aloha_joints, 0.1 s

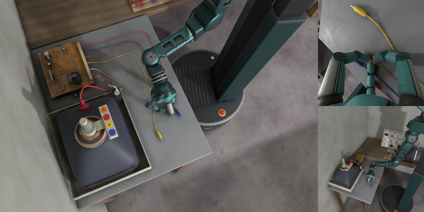R joints -29 8 73 69 -80 86, 314 321 5, -17 44 -88, 30 -83 -47, 11, tips 0 -12 137, 12 7 137, -13 7 137. Torso joints 696. Base. Camera 434 658 1066, -8 -32 -94, -99 9 5
[-0.498, 0.142, 1.283, 1.208, -1.390, 1.493, 0.07, 0.000, -0.012, 0.137, 0.012, 0.007, 0.137, -0.013, 0.007, 0.137, 0.696, 0.000, 0.000, 0.000]

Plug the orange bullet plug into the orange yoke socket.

[-0.499, 0.143, 1.278, 1.210, -1.388, 1.489, 0.02, 0.000, -0.009, 0.137, 0.010, 0.005, 0.136, -0.011, 0.006, 0.136, 0.696, 0.000, 0.000, 0.000]
